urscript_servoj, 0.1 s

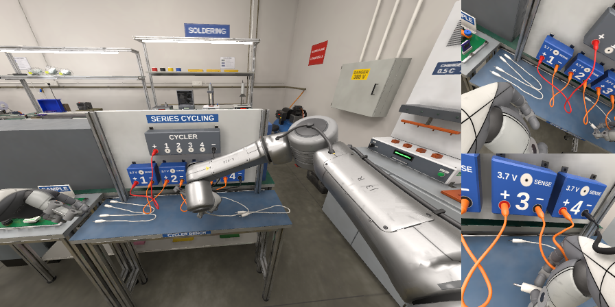R joints 102 25 -99 92 -116 72 -42, 622 67 837, 14 29 -95, 83 -56 -5, 0, tips 18 41 123, 19 62 124, 7 47 75, -11 44 66. L joints 58 120 -68 121 -49 38 -122, 463 344 1030, 6 -81 -58, -76 -41 50, 11, tips 17 -32 122, 18 -70 124, 6 -47 80, -11 -44 71. Torso joints 609. Base. Camera 147 -4 1340, 90 -7 -44, -8 -100 0
servoj([1.7839, 0.4404, -1.7313, 1.6024, -2.0296, 1.2481, -0.7412]) # right
rq_move(255) # right
set_thumb([0.018, 0.041, 0.123]) # right
set_index([0.019, 0.062, 0.124]) # right
set_middle([0.007, 0.047, 0.075]) # right
set_ring([-0.011, 0.044, 0.066]) # right
servoj([1.0151, 2.0885, -1.1916, 2.1194, -0.8514, 0.6549, -2.1349]) # left
rq_move(229) # left
set_thumb([0.017, -0.032, 0.122]) # left
set_index([0.018, -0.070, 0.124]) # left
set_middle([0.006, -0.047, 0.080]) # left
set_ring([-0.011, -0.044, 0.071]) # left
set_torso([0.609])
set_base([0.000, 0.000, 0.0000])

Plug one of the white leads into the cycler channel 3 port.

servoj([1.8367, 0.4386, -1.6792, 1.6960, -1.9460, 1.3781, -0.5692]) # right
set_thumb([0.020, 0.055, 0.117]) # right
set_index([0.022, 0.048, 0.117]) # right
servoj([1.0144, 2.0882, -1.1909, 2.1199, -0.8536, 0.6542, -2.1329]) # left
rq_move(230) # left
set_thumb([0.016, -0.031, 0.122]) # left
set_ring([-0.011, -0.044, 0.070]) # left
set_base([0.000, 0.000, 0.0001])
